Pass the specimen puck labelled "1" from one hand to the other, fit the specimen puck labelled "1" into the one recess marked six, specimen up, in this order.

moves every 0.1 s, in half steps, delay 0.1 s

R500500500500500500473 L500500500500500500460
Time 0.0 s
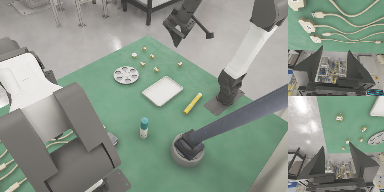C550 R547624437470593520443500418075 L430625338474588540413497450075

R502502499496506499500 L505496502500500500460
R505506496490514497500 L513490506501500497460
R506508492486524496500 L522484509502498495467
R505512490482530496500 L529478515504498494500
R507514489479536495500 L535474520506498494500
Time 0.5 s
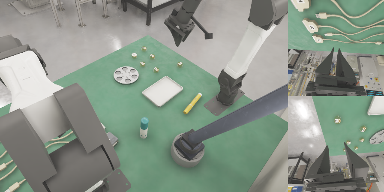C550 R547626435474595516432494427048 L434623340477588540414500449014

R509514490476536493500 L537474521506498494500
R509512490476536493500 L537476521506498494500
R509512490478536493500 L540478522506498494500
R507514489479536495500 L540478522506498494500
R505514490477536495500 L540478522504498492500
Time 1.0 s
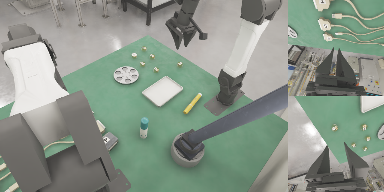C550 R549629432482598504413486453048 L443619345481588544415508448014

R505514490477536495500 L540480522504498492500
R503514490476536493500 L540484524504498492500
R503516490476536493500 L541488526504498492500
R501516491477536495500 L539488526504498494500
R504516492477536495500 L538488525504498494500
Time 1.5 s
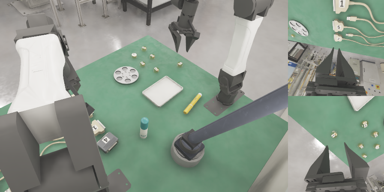C550 R550633430486599490402485485048 L453615351486587547416515448014

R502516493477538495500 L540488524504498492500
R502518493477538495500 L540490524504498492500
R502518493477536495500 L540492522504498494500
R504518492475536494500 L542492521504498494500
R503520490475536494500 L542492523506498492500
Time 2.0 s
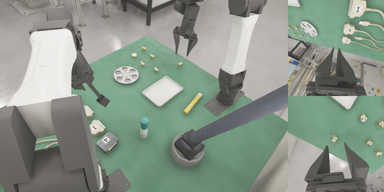C550 R551637429485596476402489518048 L463613357491586550418522447014

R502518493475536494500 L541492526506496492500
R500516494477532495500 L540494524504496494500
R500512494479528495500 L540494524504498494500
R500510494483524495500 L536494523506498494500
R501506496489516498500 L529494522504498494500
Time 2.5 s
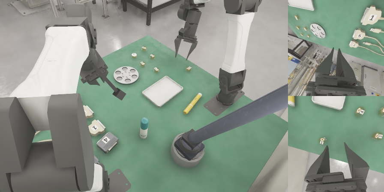C550 R551641428481592465410498543048 L473612362496585553421529446014

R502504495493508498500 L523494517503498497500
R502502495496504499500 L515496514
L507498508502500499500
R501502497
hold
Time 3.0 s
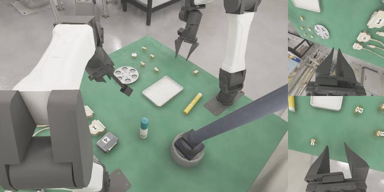C550 R551641428480591464411499546048 L477611364497584554422532447014

hold
R512498487498504501500
R531494468498506501500
R550492450500510500500
R560490443503510501500
R558498448503508503500
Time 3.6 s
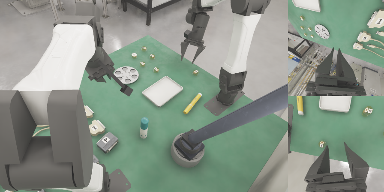C550 R560640419478591464414500551048 L477611364497584554422531446014

R544510457503506503500
R527514474503504501500
R515508488
hold
hold
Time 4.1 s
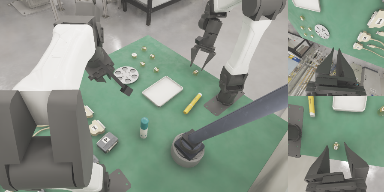C550 R566641413476591465416498554048 L477611364497584554422531446014

hold
R504510501504502499496
R508520499
R509530501506502498500
R507536502506500498490
R504534501504500499500
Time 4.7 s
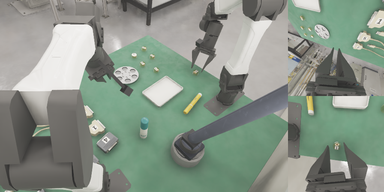C550 R568645413476592468416497555035 L477611364497584554422531446014

R504526499
R502516499502502499500
hold
hold
R502502499499500498466
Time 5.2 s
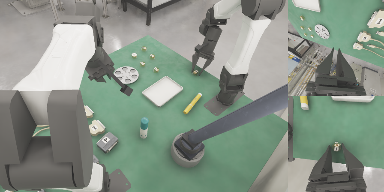C550 R568649413476592470417497555034 L477611364497584554422531446014

hold
hold
hold
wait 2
R502502499500500500510
R502502499500500500509
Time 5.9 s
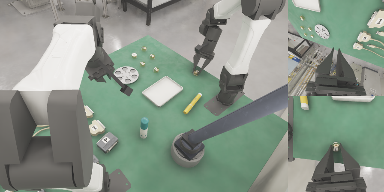C550 R568650413476592470416497555026 L477611364497584554422531446014

hold
hold
R503500501
R504498505
R504496505500500500467
hold
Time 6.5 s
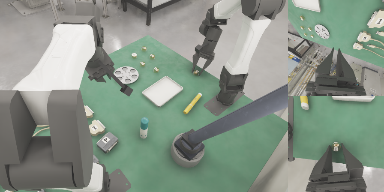C550 R568649413476592470417497555024 L477611364497584554422531446014

hold
R503500501
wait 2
R497478499497502503509 L512494511504500499500
R490454495494504506500 L526486518505498496500
R473432489489506512500 L540480528506498492500
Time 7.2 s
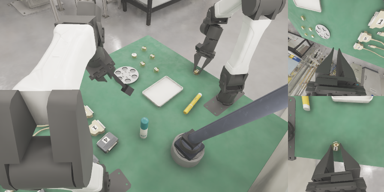C550 R567645413474591468417496556024 L479610365498584555422533447014

R457420481486508515500 L548474534507498489500
R441424472487510517509 L553474534507496489500
R428432464487510517500 L556474533507496491500
R419442459485510518500 L559476534507498491500
R415448458483510519500 L560476536507498489500
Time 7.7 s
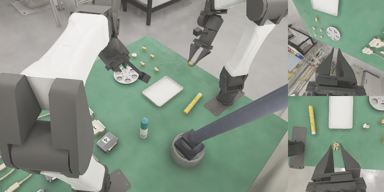C550 R553629406459582460423492563024 L492605373504580559426543447014

R413456459485510518500 L560478538507498489500
R412462457485510518500 L560480538507496489500
R412468457485510518500 L560486538507496489500
R411472457484510516500 L560494538507496489500
R415476458484510516500 L556506533507498491500
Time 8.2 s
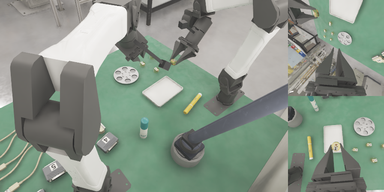C550 R530620396444569454430490571024 L507601381510577563432552448014

R424478459486508515500 L550514527506498492500
R444484467489506512500 L536518519504498494500
R459490474493504509500 L523522511502498495500
R478496485 L512520504
R490498491
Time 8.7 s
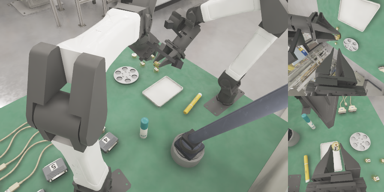C550 R517617389436560452435490575024 L515604385513574566436557449014

L503506501500500500500
hold
hold
hold
R499498496499500503509 L511508507502496499500
R499498496499500503509 L521512516504494499500
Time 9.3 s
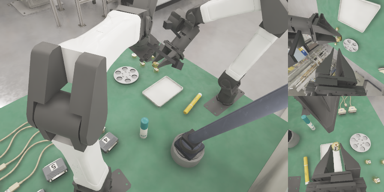C550 R517616389436560452435490575024 L515604386513573567436558449014

R499498498501500502509 L526518520504494499500
R499496498501500502509 L524522521504494499500
R499498498500500500509 L519524517504494499500
R499498498500500500509 L510524509502494499500
R499498498500498500509 L504518505
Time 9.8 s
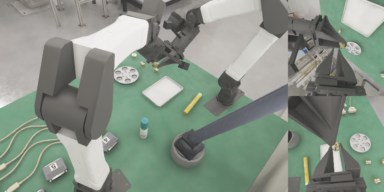C550 R517616388435560452435490575025 L520608390511571570439561448014

R499498498501498502509 L503510503500498500500
R499498498500500500509
R499498496500500500509
R499498498501500502509
R500498500501498502509
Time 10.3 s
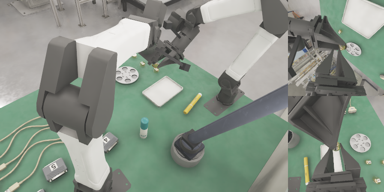C550 R517616388435560452435490575025 L520609390510570570440561448014

R501500497500498500509
R499500496500498500509
R498498501500500500509
R500498500500500500509 L499510498
R500498500500500500509 L490520491
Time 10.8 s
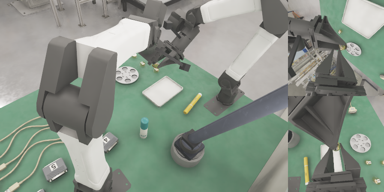C550 R517616388435560452435490575025 L520609390510570570440561448014

R499498498500500500509 L485532482
R497498499500500500509 L483530483
R497496499499500503509 L482532485
L483536487
R499494498 L483538487
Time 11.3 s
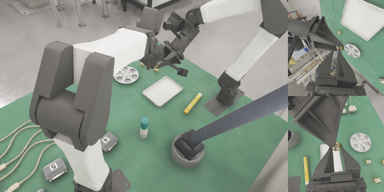C550 R517617389436561453435490575025 L519612389513567573442565451014

hold
L485534486
hold
hold
L476536487
L471538489
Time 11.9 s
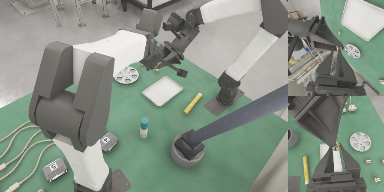C550 R517618389436561454435490575025 L519613389513567573442565451014

R499488496498498505509 L469542490
R498486494496498506509 L473542490
R497486492 L480534492
R499488496495498504509 L486524496
hold
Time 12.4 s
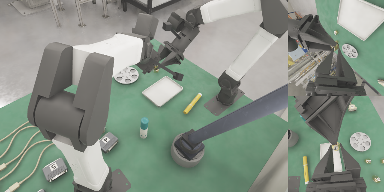C550 R517618389436561454435490575025 L517616389513568572441564450014

R498488494498498505500
L487522492
hold
L487520492
L490512491
L490504491
L486492490
L484484491
L493474492
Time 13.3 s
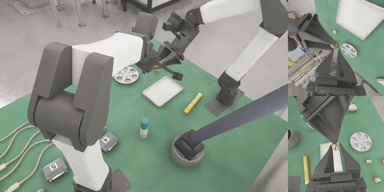C550 R517618389436561453435490575025 L516616387511570570441561448014

L499468498
L510466509
L519470517
L521484518
L515504514
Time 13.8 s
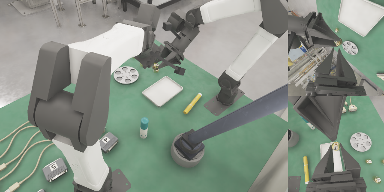C550 R517617389436561453435490575025 L518609389510570571440561448014

L507516508
L503514503
L501508502
hold
hold
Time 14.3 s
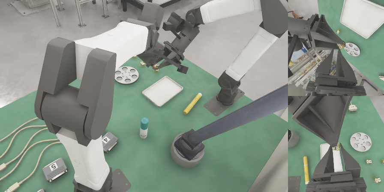C550 R517617389436561453435490575025 L519611390510570570440561448014

hold
L499514503
L497524503
L496528499
L493528498
L489530498
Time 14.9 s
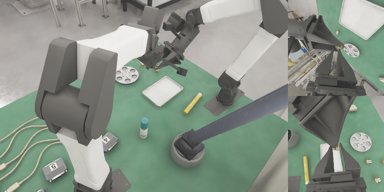C550 R517618389436561453435490575025 L519614391511569571441562449014

L484538491
L483538487
hold
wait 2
L483528481
L482524479
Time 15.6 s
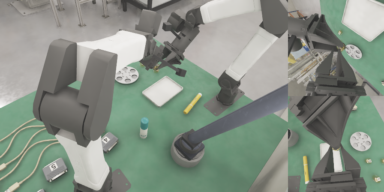C550 R517618389437562454435490575025 L519614392513566574442565451014

L479530478
L477536478
L477542478
L480546480
L483546481
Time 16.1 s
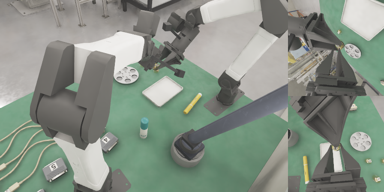C550 R517618389437562454435490575025 L517615391513566574442566451014

R497486497496498506509
R497486497496498506509
hold
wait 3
R497486497498498505507 L495512491
L499500492491500505521
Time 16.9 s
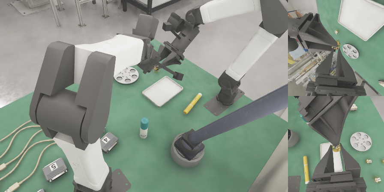C550 R517618389437562453435490575025 L517617390512568573442564450014

L499496496
L500498500497500503500
hold
hold
hold
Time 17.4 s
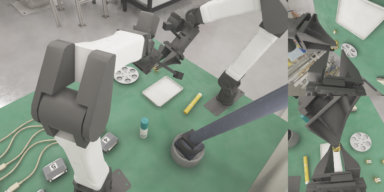C550 R517617389436561453435490575024 L517616389510571570441561447035

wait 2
L509500501504504501504
L515502501508508497500
L512508504506506498500
R499490496 L508512506
hold
L504506501
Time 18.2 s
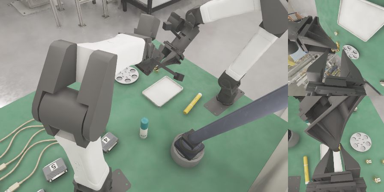C550 R517617388436561453435490575024 L519617390513568572440563452039

hold
L504506499500500500497
hold
L502506499498500501497
L502506499498502501497
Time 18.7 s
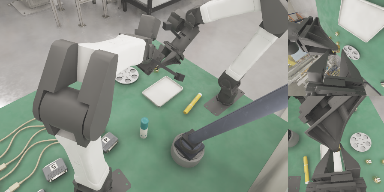C550 R517617389436561453435490575024 L519618390513568572440564451034

L504504499500502500497
L504502499500502500497
L504504499498500501497
L504506499498500501497
L500504500498500501497
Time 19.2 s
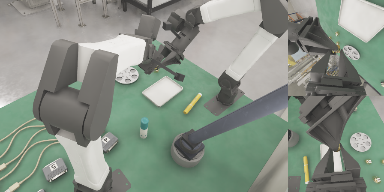C550 R517617389436561453435490575024 L519618390513568572440564451027

L502504499500502500497
L504504499500502500497
hold
L500504500498500501497
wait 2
R499490496498500505518 L504504499500502500490
L502504499500502500490
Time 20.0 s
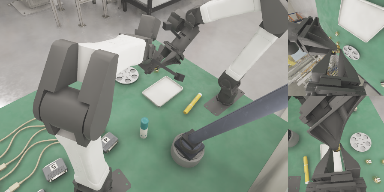C550 R517617389436561453435490575026 L519618390513568572440564452024

L500504500498500501490
hold
R500496500499500503518
R506492504499504503500 L503500501
R515488512500508500500
